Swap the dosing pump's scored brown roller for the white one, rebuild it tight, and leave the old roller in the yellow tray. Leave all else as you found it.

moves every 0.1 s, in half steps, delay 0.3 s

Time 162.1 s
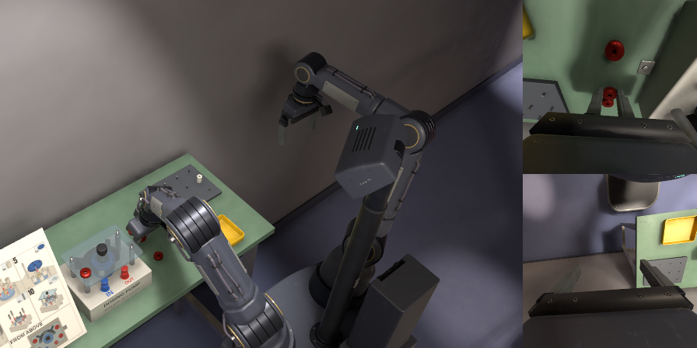C545 R563810602500600500427500432110e627757556 L462869543478595522429500429024e498764474

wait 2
L499500496
hold
L499500498
hold
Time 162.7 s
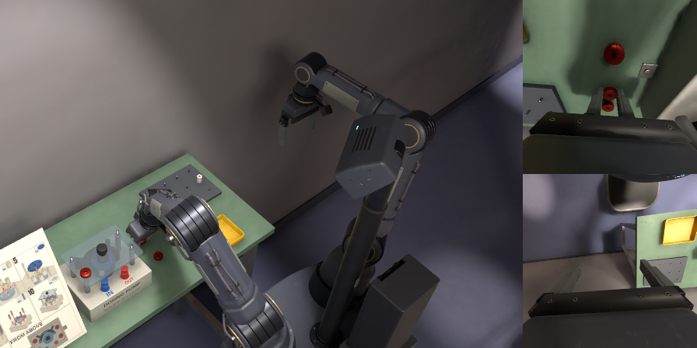C545 R563810602500600500427500432110e627757556 L462870543478595521429500429025e498764474

hold
L500500500500500500514
hold
hold
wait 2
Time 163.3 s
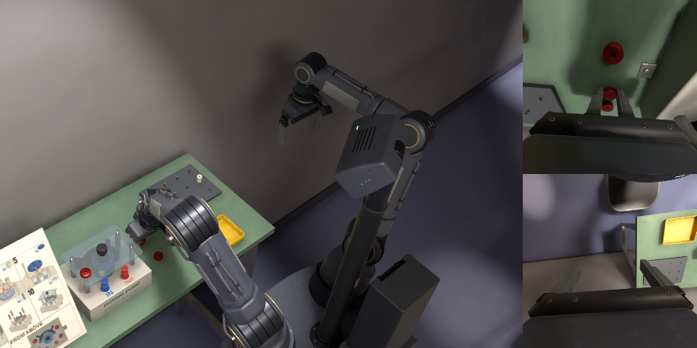C545 R563810602500600500427500432110e627757556 L462870543478595521430500429025e498765474

hold
L501490497
L501476497
L502456499500514500500
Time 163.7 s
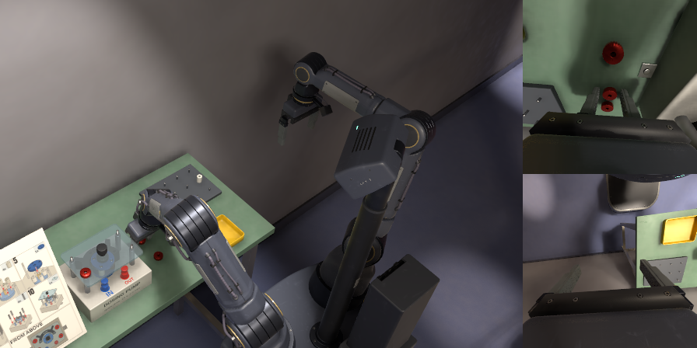C545 R563810602500600500427500432110e627757556 L461870543478595521430500429039e498765474

L502436499497536497500
L499414498494556496500
L500394500492572494500
L497382492490584495500
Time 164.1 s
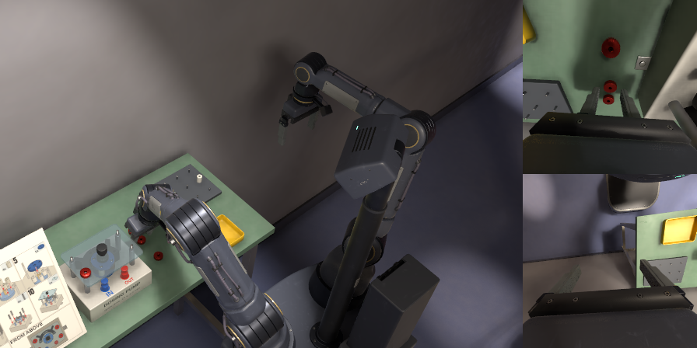C545 R563810602500600500427500432110e627757556 L462861543482596523421500439039e499763468

L493384479489588498500
L480404454489588499500
L466440425488584502500
L455468399489586504500
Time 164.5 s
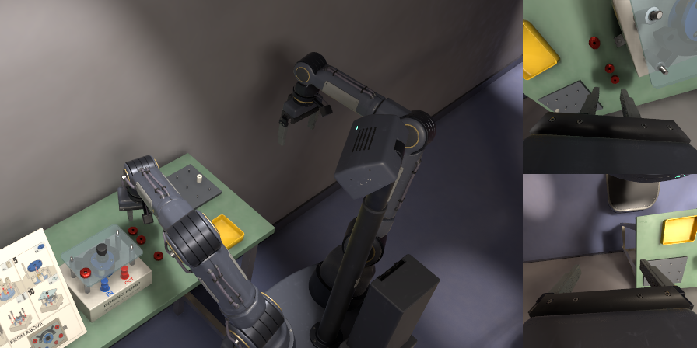C545 R563810602500600500427500432110e627757556 L460837541498598522400500494039e500763461

L450488392489586504500
L449496388489586506500
L449500388491586510500
L449504388493586511500
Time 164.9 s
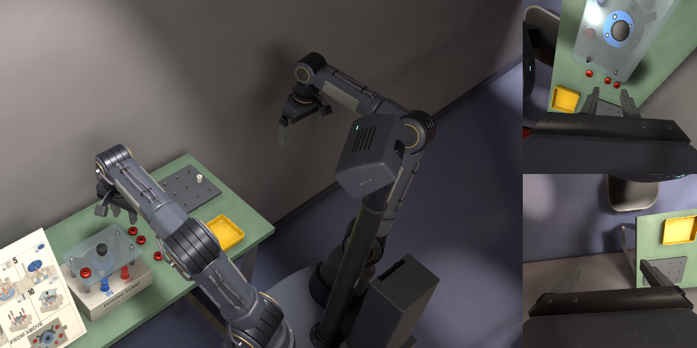C545 R563810602500600500427500432110e627757556 L451828521507599511416500555039e499764456

L450506392493584511500
L458518409495576510500
L472532436497562510500
L485540463498542507500
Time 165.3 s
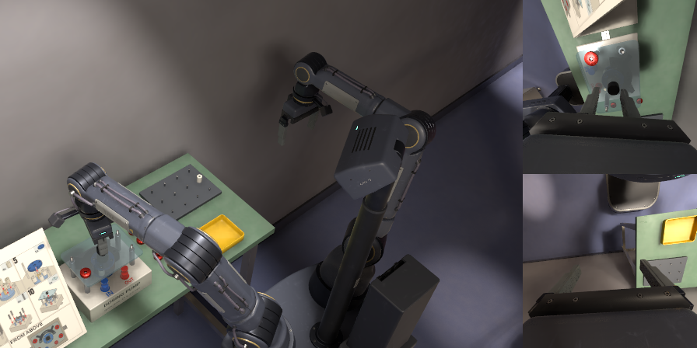C545 R563810602500600500427500432110e627757556 L440829497505600502466500594039e501763451

L494540483499520504500
L501528496501504502462
hold
hold
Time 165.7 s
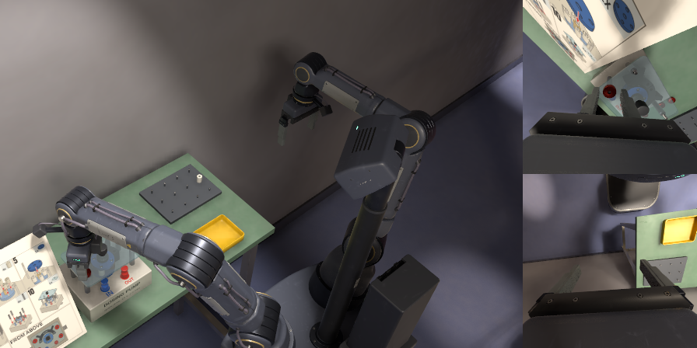C545 R563810602500600500427500432110e627757556 L435836488500600500498500600039e502763449

hold
hold
hold
hold
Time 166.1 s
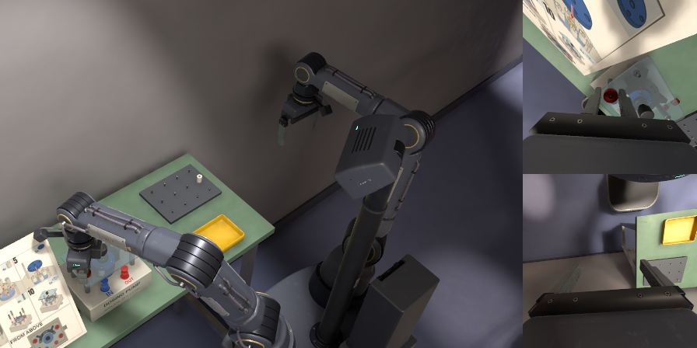C545 R563810602500600500427500432110e626757556 L436839488500600500499500600026e502764449

hold
L501498497500452500500
L501498497500402500500
L501498497499386498500
L502498499499384498500
L502498499500384500500
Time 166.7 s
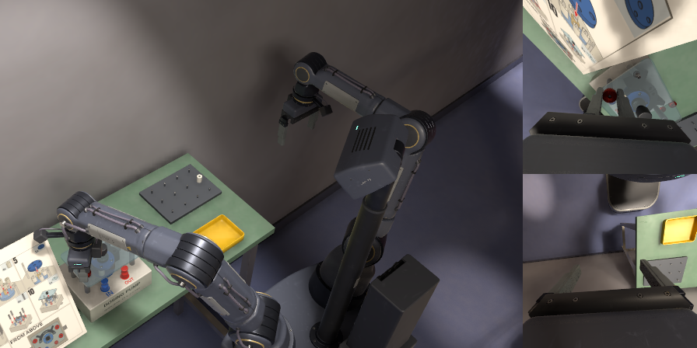C545 R563810602500600500427500432110e627757556 L436839488500600500474500597025e502763449

L500498500500384500500
L500498500500382500500
L498498501500384500500
L498498501499386498500
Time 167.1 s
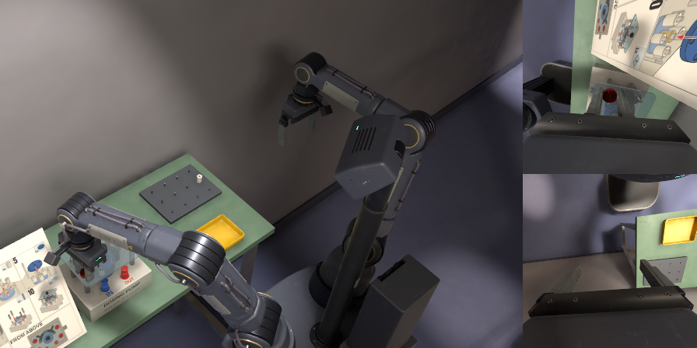C545 R563810602500600500427500432110e626757556 L436839488500600500409500542025e503763450

L496498501500382500500
L496498501500382500500
L494498500500384500500
L494498500501382502500
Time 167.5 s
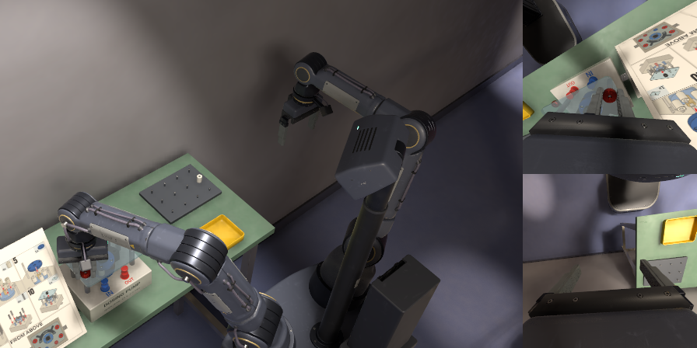C545 R563810602500600500427500432110e626757556 L436839488500600500410500456025e503762452

L494498500501386502500
L493498498499384503500
L493498498499384503500
L492498496499384503500
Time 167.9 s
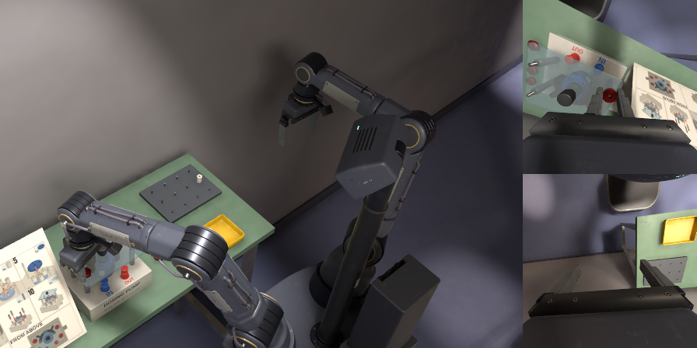C545 R563810602500600500427500432110e626757556 L437839488501600500476500403025e504762453

L492498496499382503500e498502501
L494498496498384501500
L494498494498384501500
L494498494498384501500
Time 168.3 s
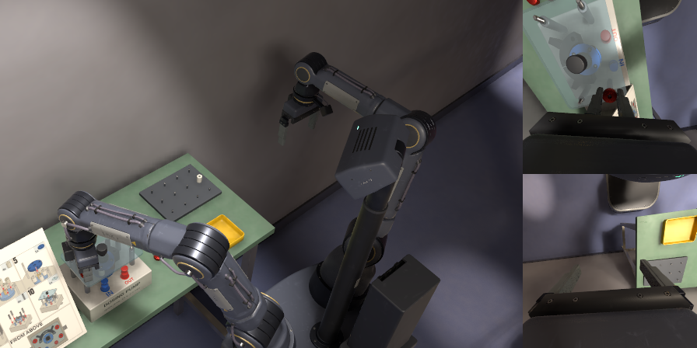C545 R563810602500600500427500432110e626757556 L437839489501600501560500420025e504762454

L496498493498384501500
L496498493498384501500
L497498492497392499500
L497498492497432499500
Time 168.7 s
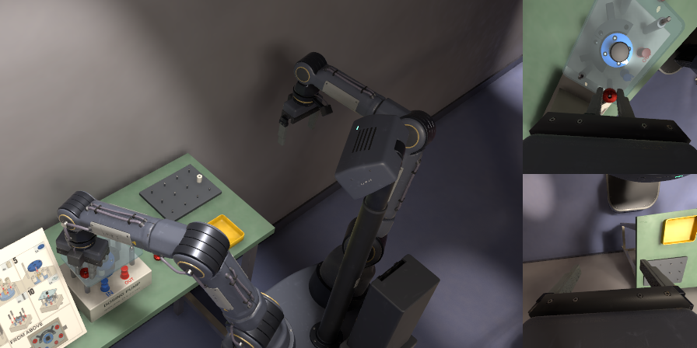C545 R563810602500600500427500432110e626757556 L436839489500600501600500494025e504761455

hold
L500498494498496501500
hold
hold
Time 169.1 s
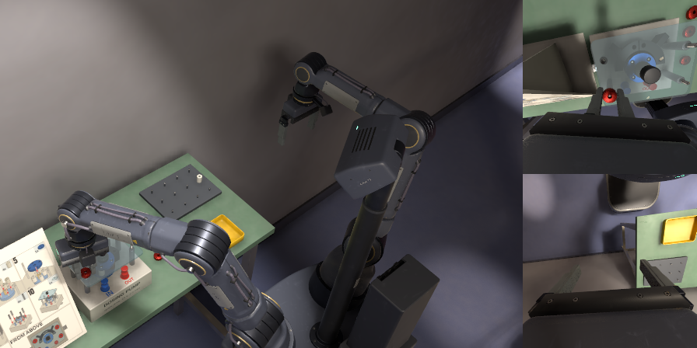C545 R563810602500600500427500432110e627757556 L436838489500600501584500554025e505761456

L500498494498500501510
L500498494498500501508
hold
hold
L500500500500510500500
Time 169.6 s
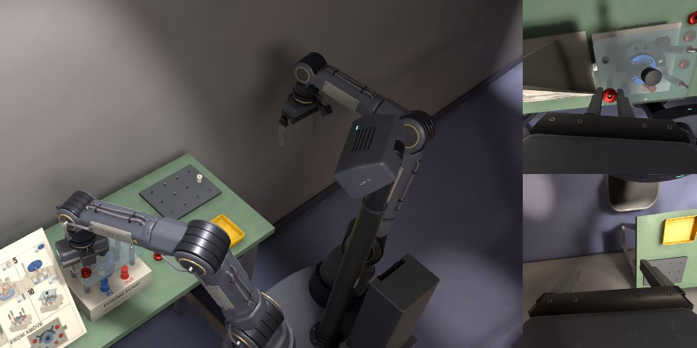C545 R563810602500600500427500432110e627757556 L436838489500600500584500555025e505761456

L501500502500550500500
L502498499500592500500
L503498497500612500500
L502498499500618500500
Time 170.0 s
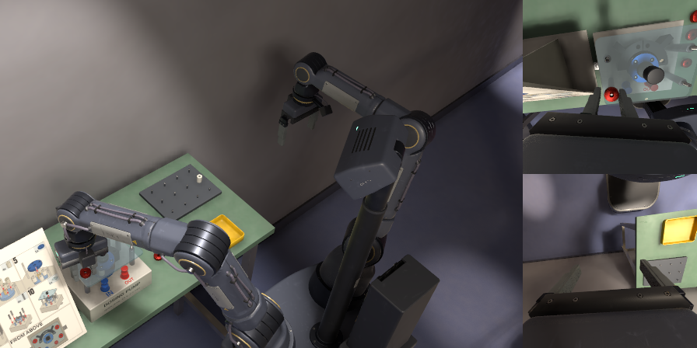C545 R563810602500600500427500432110e626757556 L435839488500600500587500548033e504761456

L502498499500616500500
L502498499500616500500
L502498499500616500500
L502498499500614500500
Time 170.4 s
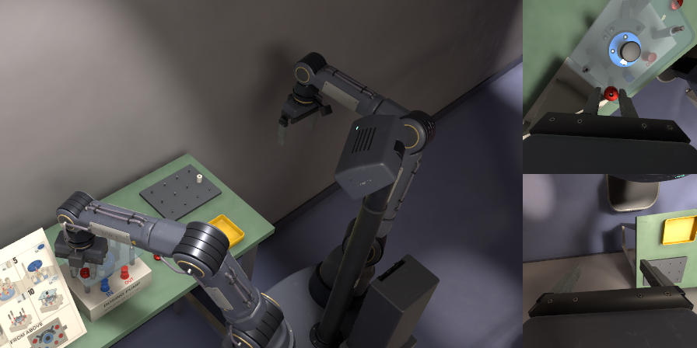C545 R563810602500600500427500432110e626757556 L435838488500600500594500467033e504762455

L502500499500616500500
L504498499500616500500
L503498497500616500500
L502498499500618500500
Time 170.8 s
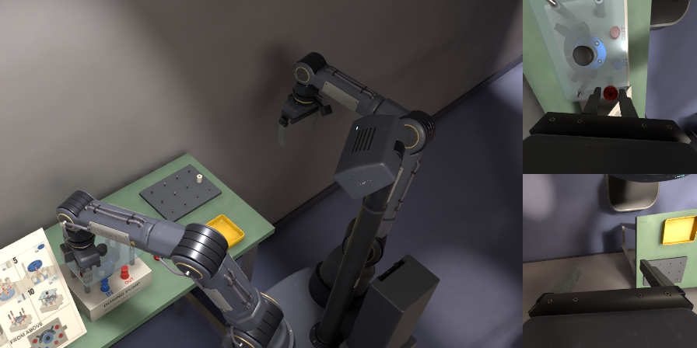C545 R563810602500600500427500432110e627757556 L435838488500600499535499406033e504762454

L502498499500616500500
L502498499500614500500
L502498499500618500500
L502500499500616500500
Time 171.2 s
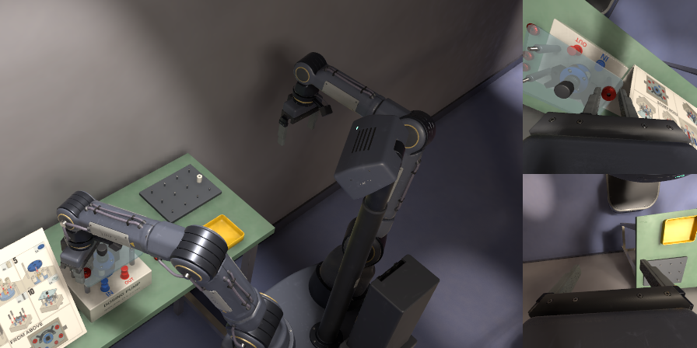C545 R563810602500600500427500432110e626757556 L436838488500600500460500409033e503762453

L502500499500616500500
L502498499500618500500e494504489
L501498497500616500500
L501498497502618499500
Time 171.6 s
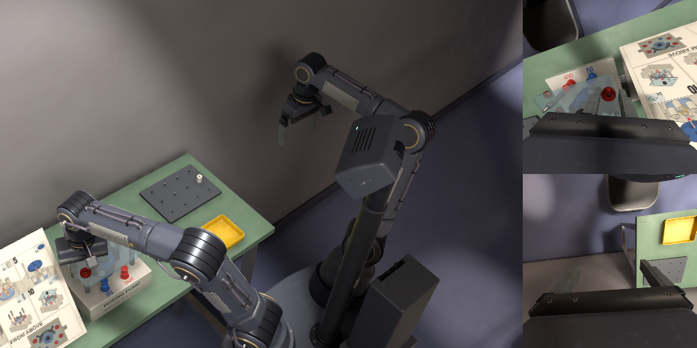C545 R563810602500600500427500432110e626757556 L436838488500600500402500482033e503763452

L503498501502618499500
L502498499501614502500
L502498499501616502500
L502498499500610500468
